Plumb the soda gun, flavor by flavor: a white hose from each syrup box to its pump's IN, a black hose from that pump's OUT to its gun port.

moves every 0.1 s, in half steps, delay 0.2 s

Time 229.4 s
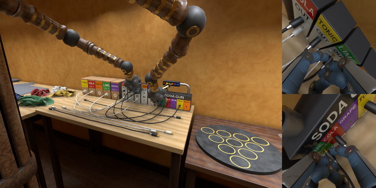C517 R534595509530578555461563432000t500521646i515501678m500475605r486504677e543471398 L487578530519577560524437574000t500479645i514500677m500525604r486496677e380478499

R500490507 L505496510
R503490509 L504494512
R506492513 L501494513
R503492514 L501496510
L499494509
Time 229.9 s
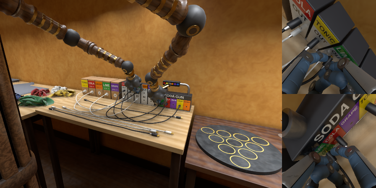C517 R534594511530578555461563432000t500521645i516504678m500476605r486507677e543470399 L488578531519578560524437574000t500479645i514498677m500525605r486495677e381477499

R498494506 L499494509
R498494506
R498494506 L502494508
R499494504
R498498499 L498498503
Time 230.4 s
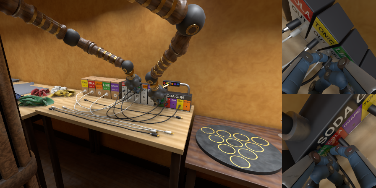C517 R534593512530578555461563432000t500521646i516502678m500475605r487509676e543469400 L488577531519578560524437574000t500479645i514497677m500525604r486494677e381477499

R496502495 L495502497
R494502494 L495502497
hold
L497498501
hold
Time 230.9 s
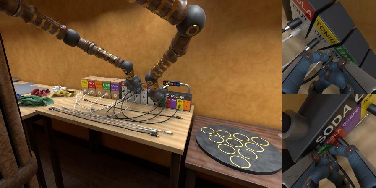C517 R534594511530578555462563432000t500521645i516499678m500476605r487506677e543470399 L488578531519578560524437574000t500479645i514499677m500525605r486496677e380478499

Lt500494493i504500499r496500499
Lt500494494i509500500r491500500
Li509499500r491499500
Lt500494494i509500500r491500501
Lt500494494i503500501r499502501
Lt500494495i498501502r503503502
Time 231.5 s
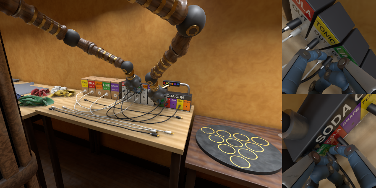C517 R534594511530578555462563432000t500521646i516499678m500475605r487506677e543470399 L488578531519577560524437574000t500479647i523499676m500525605r477496677e380478499

Li495501501
Lt500493491i496501502r503502501
hold
Li499500501r501501500
hold
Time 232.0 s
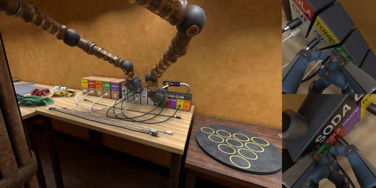C517 R534594511530578555462563432000t500521645i516499678m500475605r487506677e543470399 L488578531519577560524437574000t500479647i520500679m500524605r480499679e380478499

Lt500494492
hold
Lt500494493
Lt500494494
Lm500501508
Lt500494494
L497496498
hold
Lt500494491
Lt500494490
Ri504500500r491500501 Lt500494491
Rt500506494i507500500
Ri509500500r491500500
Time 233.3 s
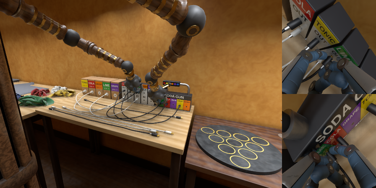C517 R534594511530578555462563432000t500521646i516498678m500475605r487506677e543470399 L488578531519577560524437574000t500479646i520500679m500524605r480500679e380478499

R498498499t500506494i505500500r492499500 Lt500494494
Rt500506494i500501501r498497501 Lt500494494
Rt500506494i495501501r501497501 Lt500494495
Ri491502500r503498501
Rt500507491i491503499r503499500 Lt500494493
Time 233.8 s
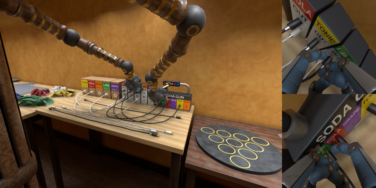C517 R534594511530578555462563432000t500521648i522499678m500476605r476504677e543470399 L487578531519577560524437574000t500479648i520500679m500525604r480500679e380478499

Rt500507490i497501500r502499500 Lt500494490
Ri502500500m500498507 Lm500502507
Ri506499500 Lt500494491
Ri509498500
Rt500506493i504499500r500499501 Lt500494493
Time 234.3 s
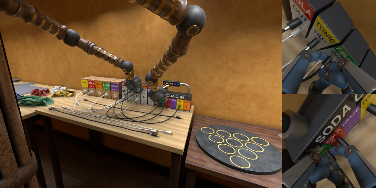C517 R534594511530578555462563432000t500521646i517500679m500476605r480502678e543470399 L488578531519577560524437574000t500479646i520500679m500524605r480500679e380478499

Rt500506494i500500501 Lt500494494
Ri497502501 Lt500494494
R496496499t500506494i494503501r501499500 Lt500494494m500501508
Ri496502500
Ri499500500m500499508 Lt500494493
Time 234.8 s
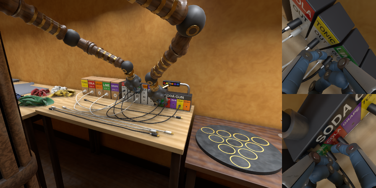C517 R534594511530578555462563432000t500521648i520500679m500475605r480501679e543470399 L488578531519577560524437574000t500479648i520500679m500525604r480500679e380478499

R498496499t500507491i501498498r500499500 Lt500494491
Rt500506490i504497499 Lt500494490
R498498496t500506491i503498498r500498500 L497500498t500494491
R493502486504496498500i501500500r499498500 L492504487504506498500
R489506473509492494500 L485508476508512496500e487504506
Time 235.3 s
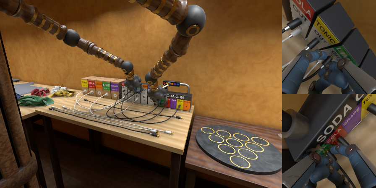C517 R534594511530578555462563432000t500521647i520499678m500476605r480501679e543470398 L488578531519577560524437574000t500479646i520500679m500524605r480500679e380478499

R489506466510488492500t500506494i499501501r500501501 L482510469510514495500t500494494
R489504469509488494500t500506494i499501501r500501500 L483510472509514497500t500494494
R492504480t500506494 L488508482504508498500t500494494
R496502492503498499500 Lt500494494
Rt500507491
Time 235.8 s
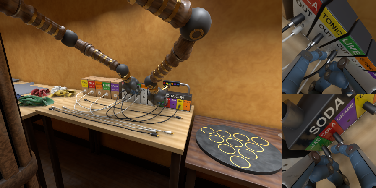C517 R532595505529573563470569434000t500521648i520500679m500476605r480500679e545476388 L485580525528572563529431566000t500479648i520500679m500525605r480500679e375479501

Rt500507490 Lt500494491
Rt500506491 Lt500494490
Rt500506492 Lt500494491
Rt500506493 L497498498
Rt500506494
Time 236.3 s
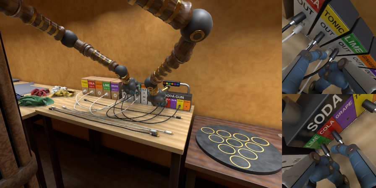C517 R532595505528572563470569434000t500521646i520500679m500476605r480500679e545476388 L485581525528573563529431566000t500479646i520500679m500524605r480500679e375479501

R495498497t500506494 L494496498503502499500t500494494
R494498494501500498500t500506495 L493494500t500494494
Rt500506494 Lt500494495
Rt500507490 L496496499
Rm500498507
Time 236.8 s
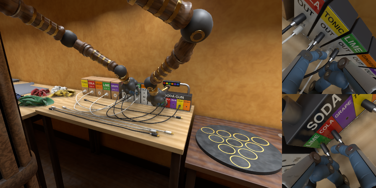C517 R531595504529572563471570435000t500521649i520500679m500476605r480500679e545477387 L484580525529572563530430565000t500479648i520500679m500525605r480500679e375479501

Rt500506491 Lt500494491
Lt500494490
R497498498t500506493 Lt500494491i484500492r516500492
Rt500506494 Li481500489r519500489
Rt500506494 Li481500488r519500488
Rt500506495 Lt500494494i482500487r518500488
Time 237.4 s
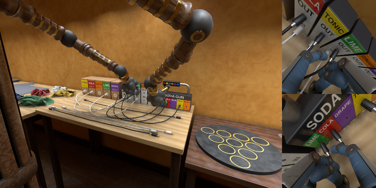C517 R531596504529572563471570435000t500521647i520500679m500475605r480500679e545477387 L484580525529572564530430565000t500479646i512500675m500524605r488500675e375479501

Rt500506494 Lr518500488
Rt500506491 Lt500495495
Rt500506490
Rt500506491 Lt500494491
hold
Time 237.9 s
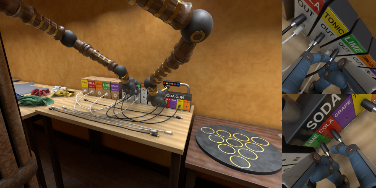C517 R531596504529572563471570435000t500521646i520500679m500476605r480500679e545477387 L484580525529572563530430565000t500479647i511501675m500524605r488500675e375479501

Rt500506493
Rt500506494
hold
Rt500506495
Ri491500499r509500499
Ri481500489r519500489
Rt500506491i481500489r519500489
Rt500506490i481500488r519500488
Rt500506491i482501488r518500488
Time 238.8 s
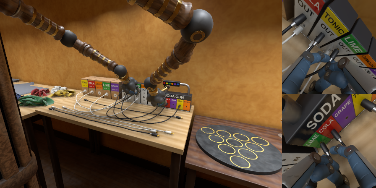C517 R531596504529572563471570435000t500521648i511500676m500476605r488500676e545477387 L484580525529572563530430565000t500479646i511501675m500525605r488501675e375479501

hold
Rt500506493i482501487r518500487
hold
Rt500506494
Rt500506495
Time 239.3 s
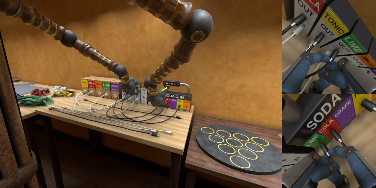C517 R531596504529572563471570435000t500521647i511500676m500475605r488500675e545477387 L484580525529572563530430565000t500479646i511500675m500525605r488500675e375479501

hold
hold
R501494503 L502496504
R505492510 L506494509
R508490517 L506492516
R512490522 L508492524
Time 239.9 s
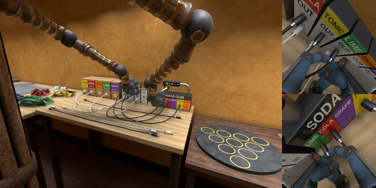C517 R531595504529572563471570434000t500521648i511501675m500476605r488501675e545476387 L484580525529572563530431566000t500479645i511499674m500524605r488499675e375479501

R514490526 L509492530
R516490527 L510492533
R515492524 L509494530
R515494524 L506496528t500494494
R515494522t500506491 L505494525t500494495
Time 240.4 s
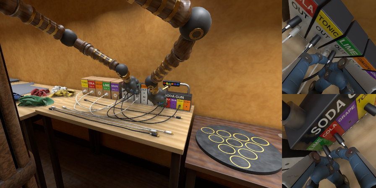C517 R533594506528572563470569434000t500521648i511509674m500476605r488509674e544474390 L486578528529572563530431566000t500479645i512493673m500525605r489493674e376478501

R512492518t500506491
R511492519 L504492524t500494495
R508490520 L502492525
L500492526
R508490520 L501490524
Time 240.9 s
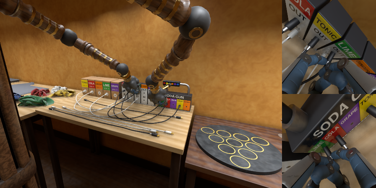C517 R533593508528573563470569434000t500521647i511511674m500476605r488512673e544474392 L487578529529573562530431566000t500479648i512490673m500524605r489490673e376477501

R510490518
R511490517 L503492521
R506496506 L498496511
R499500494 L494502498
R493506486 L490506489
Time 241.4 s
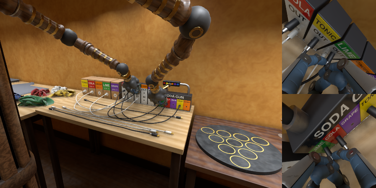C517 R533593508528573563470569434000t500521647i511512674m500476605r488512673e544474391 L487578529529573562530431566000t500479648i512489673m500524605r489489673e376477501

R490506482 L489508483
R492502487 L490504486
Lt500493490i482502488r518502489
Rt500506493 Lt500493490i482499488r518499488
Rt500506494
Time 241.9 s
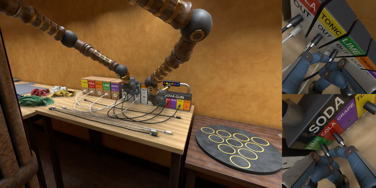C517 R532595506529572563471570434000t500521647i511501675m500475605r488501674e545476388 L485580526529572563529431566000t500479649i512500674m500524605r489500674e375479501

Ri482501488m500499508r518500488 Lt500494492
R496496495t500506494 Li509500500r491500500
Lt500494493
Rt500507491 Lt500494494i509500500r491500500
Lt500494494i508500502r492500502
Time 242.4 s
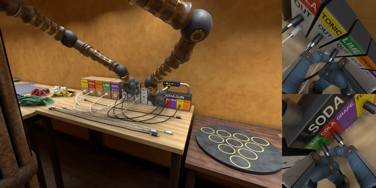C517 R532595505529572563471570435000t500520648i511500675m500476605r488500675e545476388 L485580526529572563530430565000t500479647i513500673m500525605r487500674e375479501

Li501500503r499500503
Lt500494491i495500501r504500502
Lt500494490i493500500r507500501
Lt500494491i496500501r503500502
Li499500502
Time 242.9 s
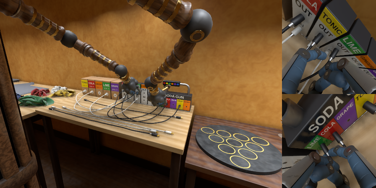C517 R532595505529572564471570435000t500521647i511500675m500475605r488500675e545476388 L485580526529572563530430565000t500479647i519500676m500524605r481500677e375479501

Li501500503
Lt500494494
hold
Lt500494495
Rt500506491i495501495r505500495 Lt500494494
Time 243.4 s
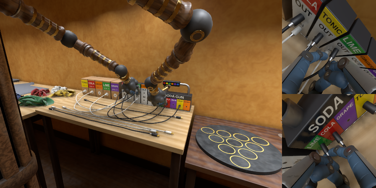C517 R532595505529572564471570435000t500521647i511500675m500476605r488500675e545476388 L485580525529572563530430565000t500479647i517500679m500525605r482500679e375479501

Rt500506492i509500501r491500501 Lt500494491
Rr491500500
Rt500506494i509500500r491500500
Rt500506494i505500502r495500502
Rt500506494i500500502r501500503 Lt500494493
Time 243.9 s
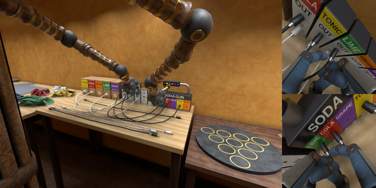C517 R532595505529572563471570435000t500521647i519500675m500475605r480500674e545476387 L485580525529572563530430565000t500479646i517500679m500524605r482500679e375479501

Ri496500502r506500501 Lt500494494
Rt500507491i496500502r506500501
Rt500507490r502500502 Lt500494495
Rt500506491 Lt500494494
Rt500506492 Lt500494491
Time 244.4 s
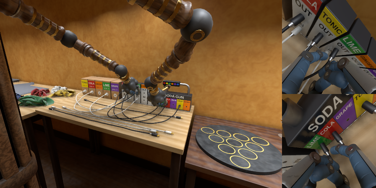C517 R532595505529572563471570435000t500521647i517500678m500476605r483500677e545476387 L485580525529572563530430565000t500479648i517500679m500524605r482500679e375479501

Rt500506493
hold
Rt500506494r501500500
R496490495t500506495 L496492495t500494493
R493468486t500506494 L492474487t500494494e500482507
R486444474t500506491 L487456477t500494494
R480426461 L480450461t500494495
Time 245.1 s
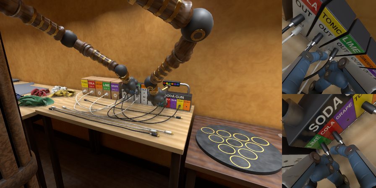C517 R531592503529572564471570435000t500521648i517500678m500476605r483500679e546474386 L484578525529572563530430565000t500479647i517500679m500525605r482500679e375477502

R475418450t500506491 L472456448500498500500t500494494
R475418440 L458462444500494500500t500494491
R475428436499504502500t500506493 L444472454500486500500
R478448438495522504500t500506494 L430486478497474501500t500494491
R483468441491538506500t500506494 L421496501496464499500
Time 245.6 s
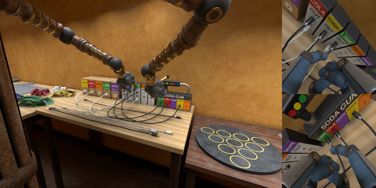C517 R526572489529572563470570435000t500521647i517500678m500475605r483500679e553460375 L475567512526572565526430567000t500479647i517500679m500524605r482500679e369474505

R485484442490546508500t500506494 L415502513496458499500t500494493
R488492442490548508500 L411502516494458501500t500494494e471520500
R488498437490550508500t500507491 L411502516496458502500t500494494e471518500
R490500436490550508500 L411502516496458502500t500494494e468522498
R490504436491550506500 L414502515494458501500e463524498
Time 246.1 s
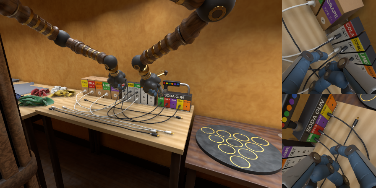C517 R524568472545579542440561448000t500521648i517500678m500476605r483500679e552464373 L452567515503575566500433575000t500479648i517500679m500525605r482500679e359479506

R492506440493552503500t500506492 L412502517496458499500t500494491
R490510443496552495500 L411504518497458501500
R488512445499552490500t500506493 L413508520496458502500t500494491
R488514445500550488500t500506494 L417516525494458501500
R490516446499550490500t500506494 L423522526496458499500t500494493
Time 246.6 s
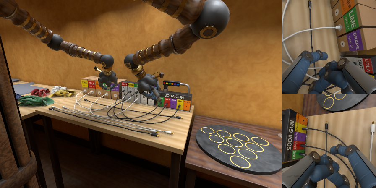C517 R522570455557580515422559479000t500521647i517500678m500475605r483500679e548478372 L428568520479577560472437572000t500479646i517500679m500524605r482500679e347486505

R492520447498552489500 L430528526497462501500t500494494
R492524450499552487500t500507490 L439532527497466501500t500494494
R492528454500550488500 L444538530498468499500t500494494
R494536455499546487500e477526535 L449542531498470499500e486520488
R492550450495534482500t500506492e491492568 L453544531498472499500t500494491e490518489
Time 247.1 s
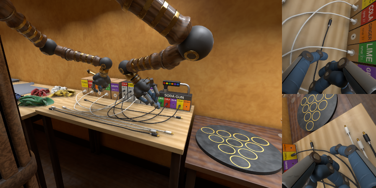C517 R521575441565575486427566515000t500521647i517500678m500476605r483500679e538496372 L410576527461580546448440560000t500479648i517500679m500524605r482500679e337494502

R492560450491520477500t500506493e488488576 L458546532499472497500e494520487
R493570452491516477500e474508569 L456548531499472497500t500494491
R494564462492512480500t500506494e468520556 L460540529499474497500
R494536480495506490500t500506494e479516532 L477522513t500494493
R496510492e493504510 Lt500494494
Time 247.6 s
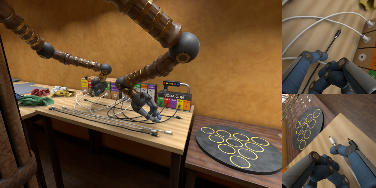C517 R520591428573560468445580525000t500521648i517500678m500475605r483500679e534496388 L398589535451581533433441545000t500479646i517500679m500524605r482500679e334499498

Rt500507491 L499496497502500501500t500494494
Lt500494495
Lt500494494
Rt500506492 Lt500494491
hold
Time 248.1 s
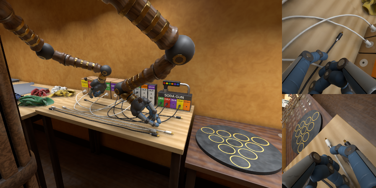C517 R520593427573559467446581524000t500521647i517500678m500476605r483500679e533497389 L397590536450581532432441543000t500479649i517500679m500524605r482500679e334499498

Rt500506493 Lt500494491
R498498499t500506494 L498498499
Rt500506494 Lt500494493
Lt500494494
Rt500507490 L498500499t500494494
Lt500494494
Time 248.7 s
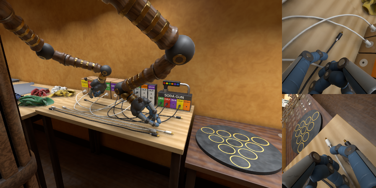C517 R520593427573559467446581524000t500521648i517500678m500476605r483500679e533497389 L397590536450581532432441543000t500479647i517500679m500525605r482500679e334499498

L483508508498500496500
Rt500506492 L464522519496502495500t500494491
Rt500506493 L456530524494502494500
R497498501 L462530521494500494500t500494491
Rt500506494 L475528512
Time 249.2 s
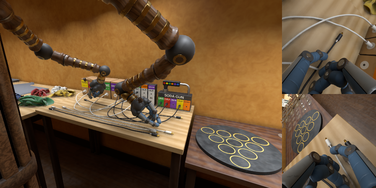C517 R520593427573559467446580524000t500521647i517500678m500475605r483500679e533497389 L393593539452582531431443545000t500479647i517500679m500524605r482500679e329500497

Rt500506494 L491526503t500494493
L497522498501500498500t500494494
Rt500507491 L499520497t500494494
L498514499t500494494
hold
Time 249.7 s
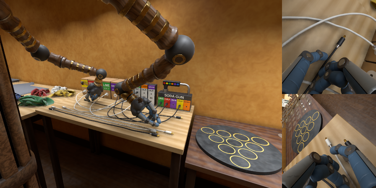C517 R520593427573559467446581524000t500521648i517500678m500476605r483500679e533497389 L389601541455584529430446546000t500479648i517500679m500525605r482500679e327502496

Rt500506492 Lt500494491
Li500498501r500499501
Rt500506493 Li495498501r506498500
Rt500506494 Li481499488r519499488
Rt500506494 Li482499488r518499488
Lt500494494i486499489r513500490
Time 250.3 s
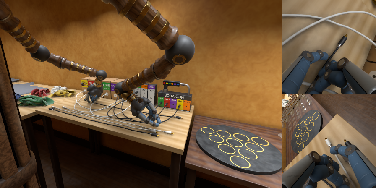C517 R520593427573559467446581524000t500521648i517500678m500475605r483500679e533497389 L389602541455584530430446546000t500479646i515501679m500524605r485500679e328502495

Rt500507490 Lt500494494r510500493
Lt500494495
Rt500506491
Lt500494491
Rt500506493
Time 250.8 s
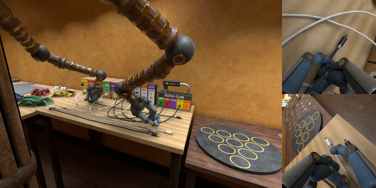C517 R520593427573559467446581524000t500521647i517500678m500476605r483500679e533497389 L389602541455584529430446546000t500479648i508500674m500524605r492499674e327503495

Rt500506494 Lt500494491
Rt500506494
Rt500506494 Lt500494493
Lt500494494
Rt500507490 Lt500494494
